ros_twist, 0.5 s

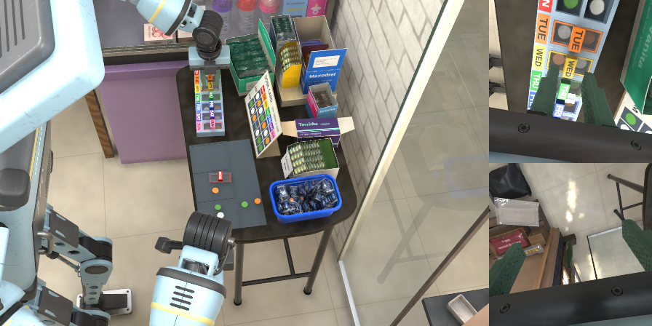R 399 -164 949, 0 0 -100, 0 100 0, 110. L 415 503 761, 1 1 -100, 100 2 1, 26. Base. Camera 415 -580 2066, 5 52 -85, 100 -6 2

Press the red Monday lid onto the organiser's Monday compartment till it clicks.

right_twist: {linear: {x: 0.000, y: 0.000, z: 0.000}, angular: {x: 0.00, y: 0.00, z: 0.00}}
right_gripper: {position: 0.110}
left_twist: {linear: {x: 0.012, y: -0.221, z: 0.002}, angular: {x: 0.00, y: -0.01, z: -0.01}}
left_gripper: {position: 0.026}
cmd_vel: {linear: {x: 0.000, y: 0.000}, angular: {z: 0.000}}
